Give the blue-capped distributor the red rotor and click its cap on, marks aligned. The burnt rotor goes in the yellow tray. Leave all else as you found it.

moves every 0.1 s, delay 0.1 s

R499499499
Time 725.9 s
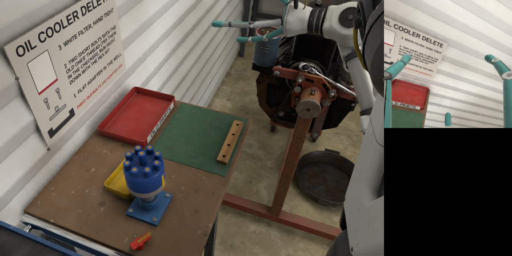C542 R528590459415514550552511585175t500404700i583548700m417548700e608634354

R496498497500498499500t500506500i495497500m505497500
R491497494499496498500t500512500i490494500m510494500
R481495488498491496500t500512500i490494500m510494500
R470493481497484493500t500511500i491495500m509495500
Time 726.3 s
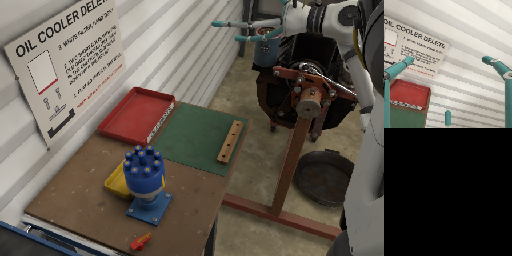C542 R525590457413516547548511587157t500415700i574542700m426542700e610634357

R458491474496479490500t500511500i490495500m510495500
R451490469495475487500t500511500i490495500m510495500
R446490465495474485500t500511500i491495500m509495500
R445490463494474485500t500501500i500499500m500499500e498471589
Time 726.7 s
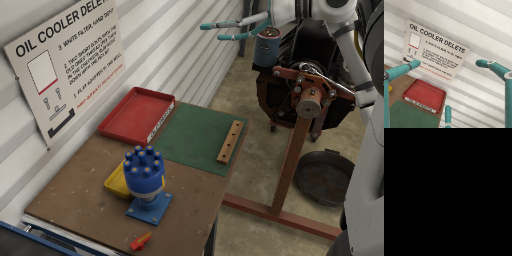C542 R509588446407530521525511596131t500429700i562536700m438536700e616628380

R445491461495474484500t500512501i485491501m515491501
R445490459495475484500t500502500i498499500m502499500
R446490456495476484500t500503499i497499499m503499499
R447491454495477484500t500507499i491495499m509495499
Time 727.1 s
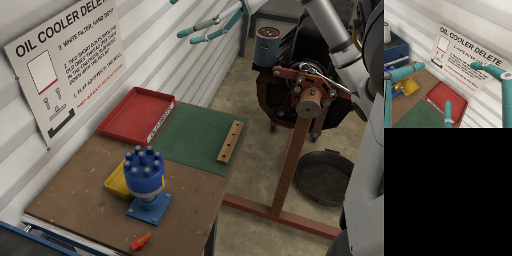C542 R491586431412547492498515599118t500434700i557533700m443533700e610616410

R449492452496478483500t500501499i500500499m500500499
R451493450496479483500t500499500
R455495448497480482500i506503500m494503500
R460497446497482482500
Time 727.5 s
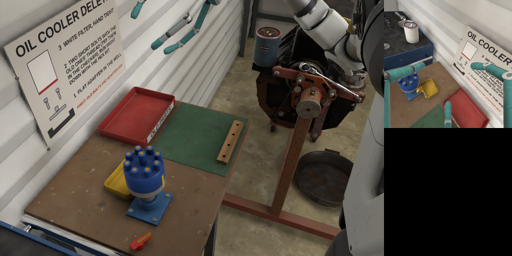C542 R477585415426561471479521596115t500436699i555532699m445532699e600601429

R469500449498485484500
R479503455498489487500
R487506461498492489500e476455518
R491507464498493490500e473476510
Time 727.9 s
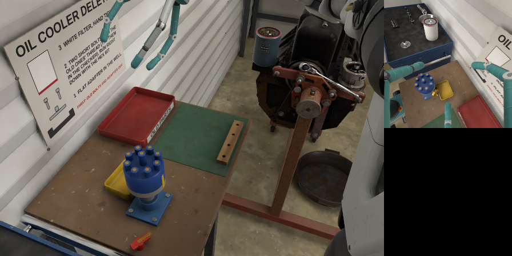C542 R468587397447574458468529590117t500435699i556532699m444532699e584570448

R492511465500494490500e462503502
R493517464503493488500e448526494
R494522462505493486500e442529490
R496528461510492483500e435524486
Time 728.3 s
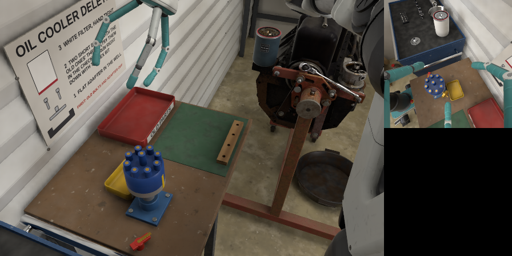C542 R466593386461581456466532588117t500435699i556532699m444532699e567575447

R498537460517492481500e428518481
R500544461523491480500e425508479
R501550464528490481500e430494481
R503552471528489484500e441483484
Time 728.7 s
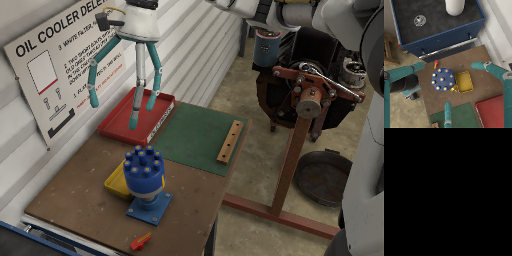C542 R467609374485595473462520591117t500435699i556532699m444532699e541579440

R505552477526488488500e453478487
R506546484520490491500e467479491
R505535490513492495500e480486494
R503522494e492495497
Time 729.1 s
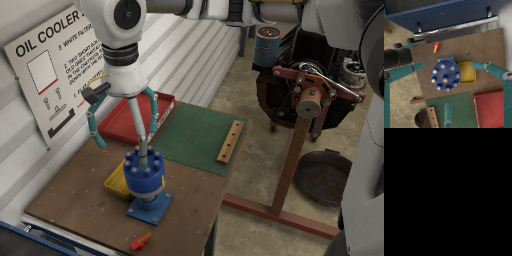C542 R469626369499600498453501588117t500435699i556532699m444532699e527572436

R502510497502498499500e499499500
R502503498
hold
hold
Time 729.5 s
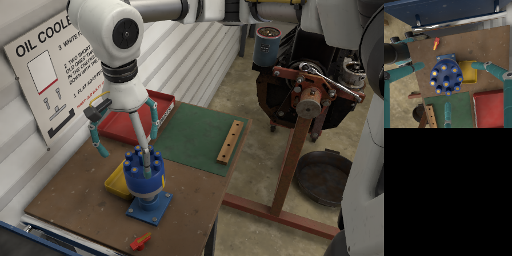C542 R470629369500600500451500587117t500435699i556532699m444532699e526572435

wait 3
R501498497
hold
hold
R501498498
hold
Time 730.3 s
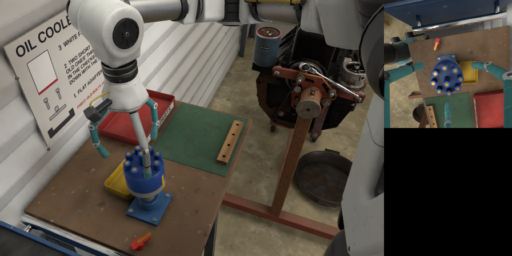C542 R470628369500600500451501587117t500435699i556532699m444532699e526572435

hold
R503503501t500505500i496498500m504498500
R505508503501500500500t500510500i487493500m513493500
R507519506t500502500i498499500m502499500
R507527507t500506500i493496500m507496500
R505534505t500498500i504502500m496502500
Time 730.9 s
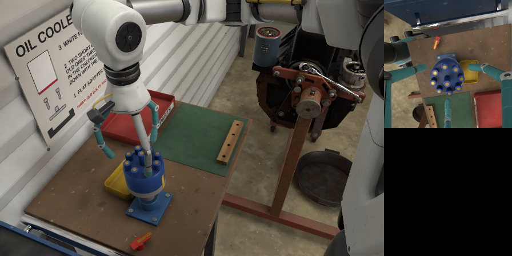C542 R471632370500600500451500587103t500441699i549529700m451529700e528574436

R503534503
R502529499
R501522498t500504500i497498500m503498500
R501513498t500510500i491495500m509495500
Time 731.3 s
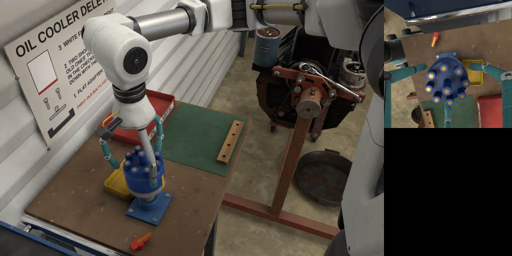C542 R472644371501600500451500587106t500440699i551529700m449530700e531577436

Rt500512500i490494500m510494500
Rt500505500i494497500m506497500
Rt500516498i480488497m523487497
Rt500531494i461477490m542476490
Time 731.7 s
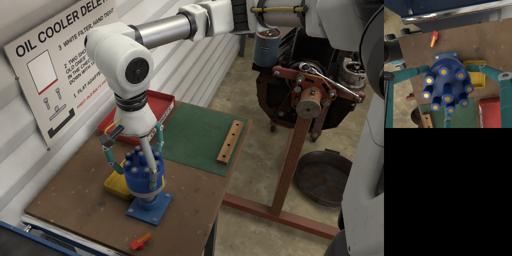C542 R472646371500600500451500587088t500451699i543525699m455526699e531578436

Rt500541491i450471484m553469484
hold
R500499499t500539492
Rt500538492i450472485
Rt500537492i450473485m551470485
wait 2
R500493499
R500486499
R500476499
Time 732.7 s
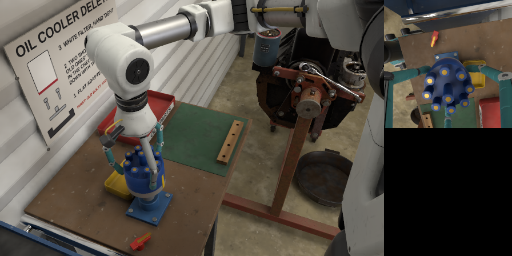C542 R472645371500600501451500587088t500451698i543525699m455527699e531577436

R501469499
R501465500
R502464501
R505466510
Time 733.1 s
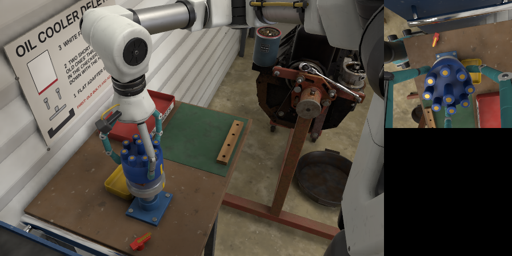C542 R472634372500600500451500587088t500452698i543526699m455527699e530573437

R510472521
R516484538
R520498549
R523512556
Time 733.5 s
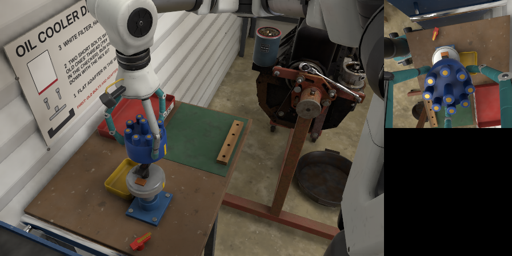C542 R476628382500600500451500587088t500452698i543526699m455527699e539568443

R523522557
R522530555
R521535553
R520540549t500536493i450473485
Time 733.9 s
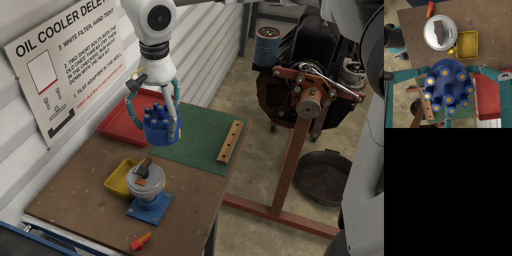C542 R483638402500600500451500587088t500452698i543526699m455527699e558564449

R519544546
R517549541
R515553536
R511554528i450473485m550471485
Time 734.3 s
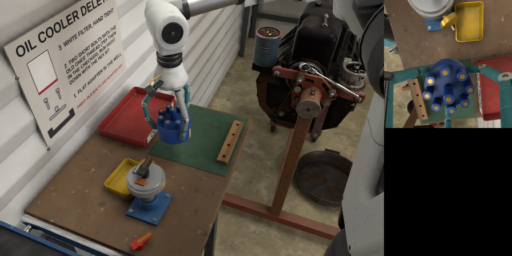C542 R489654417501600500451500587088t500452698i543526699m455527699e568563450

R509552520
R505541511
R503528504
R502514500
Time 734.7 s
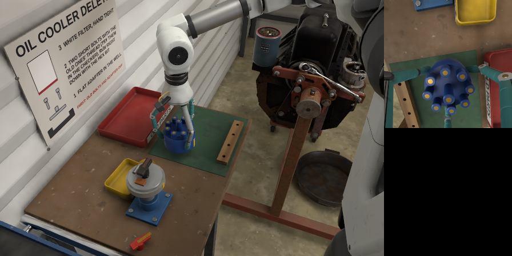C542 R491670423501600500451500587088t500452698i543526699m455527699e569566450

hold
R501500499
hold
Rt500535493i451474485
hold
R500499498
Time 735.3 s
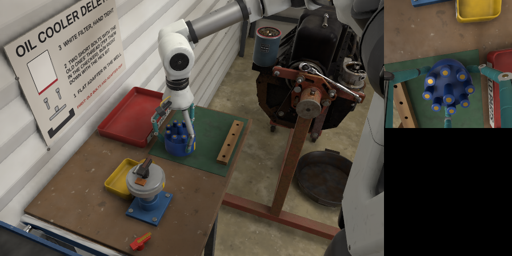C542 R491672423500600500451500587088t500452698i543526699m455527699e569567449

R500501498
R500503498
R501506499
R501506499m551472485
R501506499
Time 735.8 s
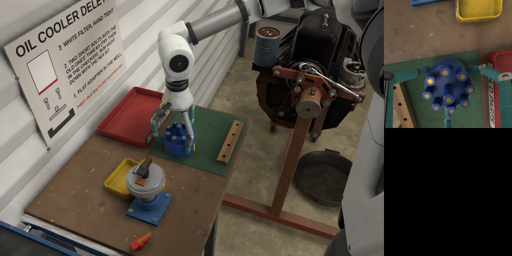C542 R491674423500600500451500587088t500452698i543526699m455527699e569568449

R501504498t500518498i474486496m527485496
R501503498t500499500i499500500m500499500
Ri501500500m499500500
Rt500499500i501501500m499500500
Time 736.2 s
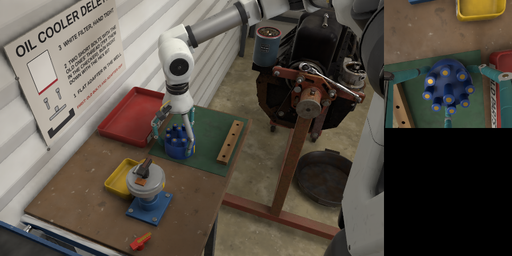C542 R491675423500600500451500587091t500450698i544527699m454528699e568568449

Rt500499500i501501500m499501500
Rt500498500i502501500m498501500
Rt500491500i506503500m494503500
R501499499t500492501i505502500m495502500
Rt500495501m498501500
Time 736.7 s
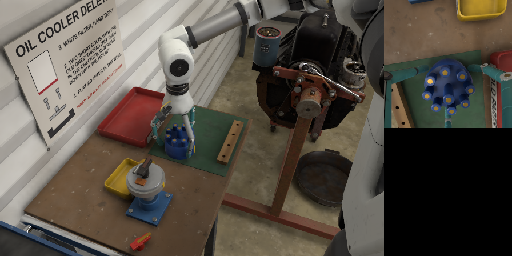C542 R491676423500600500451500587102t500444698i549529699m449530699e568568449

R501498499m501499500
R501492499i500499500m502499500
R501484499
R500470498
R500459498t500503500i497498500m503498500
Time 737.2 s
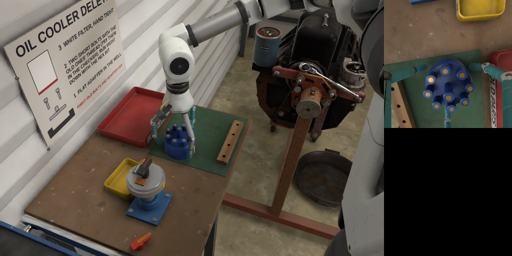C542 R491673423500600500451500587104t500441699i550529699m449530699e569567449

R499454496500502500500t500509500i492496500m508495500
R499457493500505500500t500512500i489494500m511494500
R497464488500512500500t500512500i489494500m511494500
R496470484500520500500t500512500i490494500m511494500
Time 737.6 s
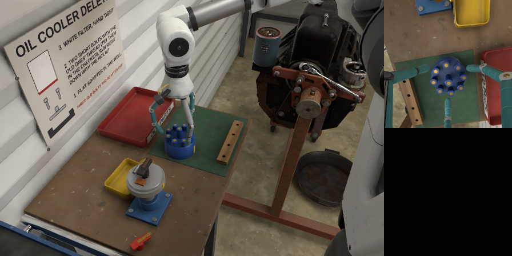C542 R490659422500600500454500589084t500452699i542524699m458524699e571562450

R494475479500529500500t500512500i490494500m510494500
R492477476500536500500t500512500i490494500m510494500
R492478473500542500500t500501500i499499500m501499500e486501499
R491479471500545500500t500511498i486492497m514492497e483503498
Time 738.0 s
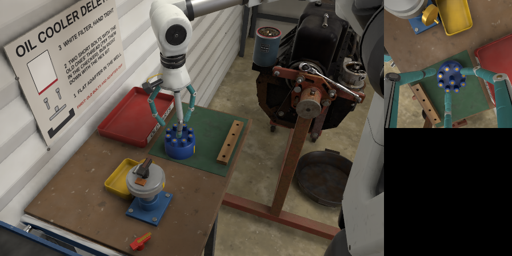C542 R488650415500600500487500599055t500467699i530517699m470517699e567563450

R491480470500546500500t500502500i498499500m501499500
R491481469500546500500t500504501i497498501m503498501
R490482469500546500500t500511498i487492497m513492497
R490482468500546500500t500501500i500500501m500500501
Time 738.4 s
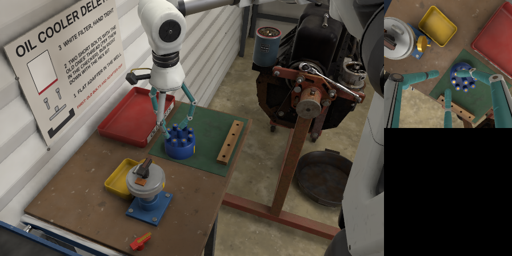C542 R485644405500600500540500592047t500470700i525515699m474515699e560565449

R490483468500546500500
R490485468500546500500i509505502
R490486467500546500500
R489486467500547500500t500499500
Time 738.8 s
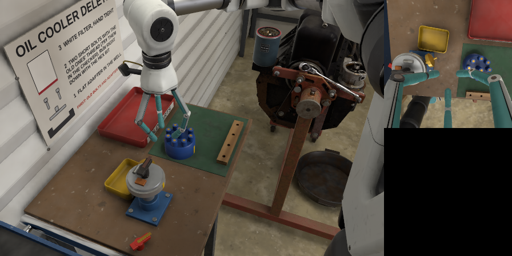C542 R481639395500600500581500558045t500471699i525514700m475515700e551570446

R489487466500547500500
R489489466500546500500
R490492467500544500500
R490494469500541500500
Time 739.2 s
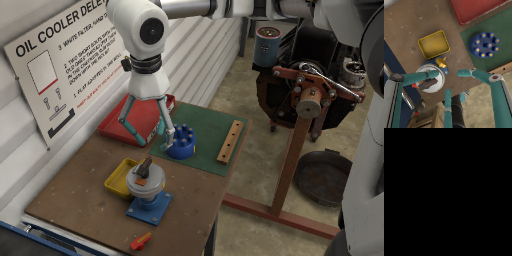C542 R477635384500600500600500508046t500471699i526515699m474515700e541575441

R491497470500534500500
R492501472500527501500
R494507478500518501500
R496510485500510500500
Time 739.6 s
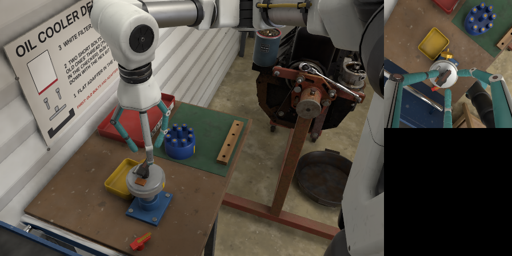C542 R474635374500600500595500469046t500471699i526515699m474515700e533579436

R499508492500505500500
R500504496
hold
hold
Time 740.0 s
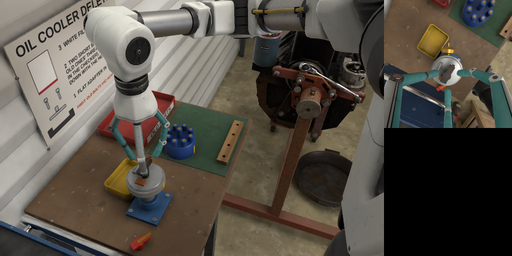C542 R473637372500600500593500463046t500471699i526515699m474515700e532581435

hold
R501502499
R502505499
R502510500
R502513500t500502500i498499500m503498500
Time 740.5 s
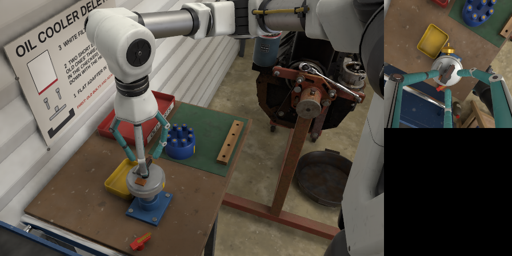C542 R473639372500600500593500463046t500471699i526515699m474515700e533581435

R501513499t500508500i493496500m508496500
R501510499t500512500i490494500m511494500
R501506499t500512500i490494500m511494500
Rt500502499i497498499m504497498
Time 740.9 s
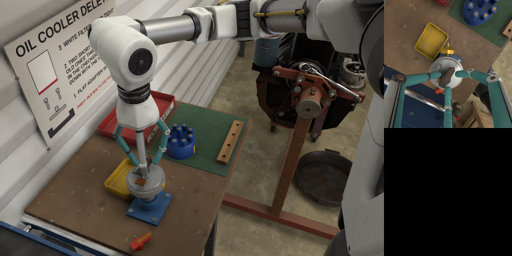C542 R473643372500600500593500463027t500480699i518510699m483510700e534582435

Rt500505498i493496498m507495497
Rt500507497i492495497m508493496
Rt500508498i493495498m507494498
Rt500509498m507493498
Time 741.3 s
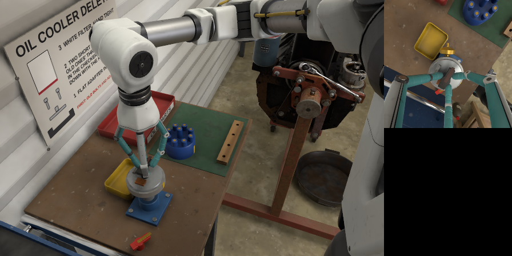C542 R473643372500600500593500463020t500481699i512508698m487509699e534583435

Ri498496499m506493498
Ri498495499
hold
Rt500508498m505492498
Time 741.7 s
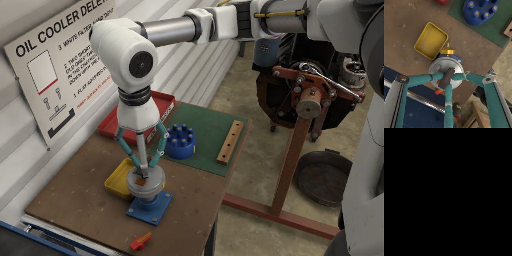C542 R473643372500600500593500463019t500481699i512508698m488509699e534582435

R501497498
R501492498i499495499m504491498
R500486498500499500500
R500481499500498500500
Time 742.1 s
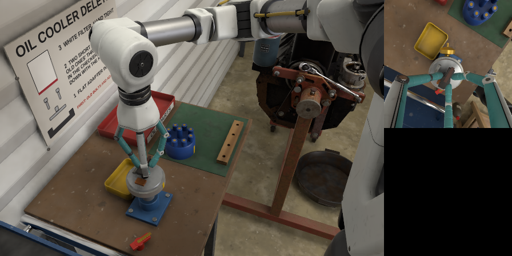C542 R473642372500600500593500463019t500481699i512507698m488508699e534582435

R499479501500495500500
R497480504501489500500
R495482508501481500500
R492486512500473500500i500495499m503491497
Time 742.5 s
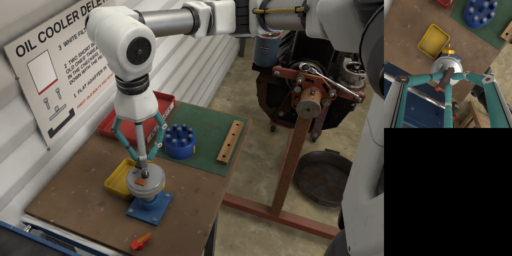C542 R473636373500600500596500471019t500481699i512507698m488508699e532579436

R489490516500466500500
R487495519500460500500
R486499521500456500500
R485503522500455500500
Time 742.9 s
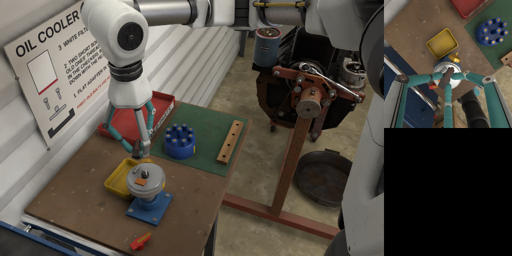C542 R469633379500600500599500511020t500480699i513507698m488508699e533575438

R485507522500454500500
R486509521501454500500
R486511520501454501500
R488514519500454501500
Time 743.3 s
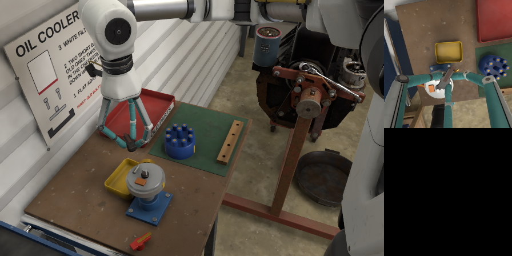C542 R463636387500600500580500560020t500480699i513507698m488508699e534573439

R489516517500456501500
R491517514500460500500
R493517510501466500500
R495518507501473500500
